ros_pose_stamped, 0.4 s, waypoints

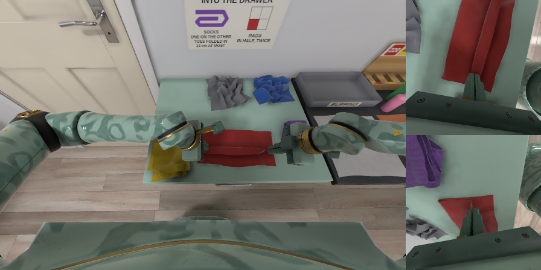R 380 -235 798, 23 33 -91, -97 7 -22, 2. L 391 -7 798, 23 -34 -91, -97 -1 -25, 1. Base. Head 0 60. Camera 168 0 1271, 50 0 -87, 0 -100 0
right_pose: {position: {x: 0.3800, y: -0.2345, z: 0.7982}, orientation: {x: -0.681, y: 0.703, z: 0.042, w: 0.203}}
right_gripper: {position: 0.0022}
left_pose: {position: {x: 0.3914, y: -0.0065, z: 0.7977}, orientation: {x: 0.678, y: -0.704, z: 0.209, w: 0.036}}
left_gripper: {position: 0.0009}
base: {forward: 0.0000, left: 0.0000, turn_left: 0.000}
head: {pan: -0.001, tilt: 1.052}

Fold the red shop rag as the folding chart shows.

right_pose: {position: {x: 0.3776, y: -0.2347, z: 0.7961}, orientation: {x: -0.681, y: 0.703, z: 0.043, w: 0.201}}
right_gripper: {position: 0.0010}
left_pose: {position: {x: 0.3892, y: -0.0070, z: 0.7956}, orientation: {x: 0.678, y: -0.704, z: 0.208, w: 0.038}}
left_gripper: {position: 0.0003}
base: {forward: 0.0000, left: 0.0001, turn_left: 0.000}
head: {pan: -0.001, tilt: 1.053}
